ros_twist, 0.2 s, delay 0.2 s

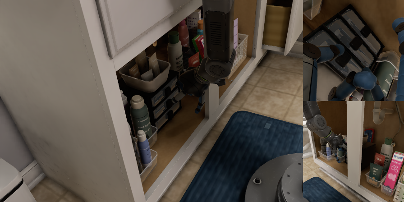R 518 -29 157, 65 -14 -75, 7 99 -12, 47, tips 0 -32 147, 86 0 147, 0 31 146, 21 0 94. Camera 60 668 774, 52 -61 -61, -81 -57 -12

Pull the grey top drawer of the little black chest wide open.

twist: {linear: {x: 0.091, y: -0.006, z: -0.013}, angular: {x: 0.00, y: 0.00, z: 0.00}}
gripper: {position: 0.047}
thumb: {thumb_x: 0.000, thumb_y: 0.000, thumb_z: 0.000}
index: {index_x: 0.000, index_y: 0.000, index_z: 0.000}
middle: {middle_x: 0.000, middle_y: 0.000, middle_z: 0.000}
ring: {ring_x: 0.000, ring_y: 0.000, ring_z: 0.000}
